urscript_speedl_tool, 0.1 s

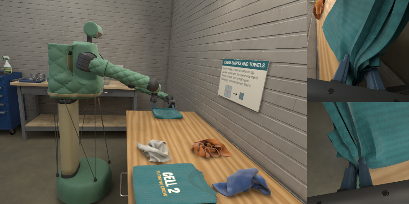R 46 564 1951, 4 96 -27, 12 -27 -95, 7. L 256 584 1973, 13 46 -88, -29 86 41, 30. Base. Camera 1387, 2 24 97, 100 -7 0

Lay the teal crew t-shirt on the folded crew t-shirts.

speedl(in_tool([0.000, 0.000, 0.000, 0.00, 0.00, 0.00]), a=5) # right
rq_move(239) # right
speedl(in_tool([0.002, -0.012, -0.005, -0.01, 0.01, -0.03]), a=5) # left
rq_move(201) # left
set_base([0.000, 0.000, 0.00])
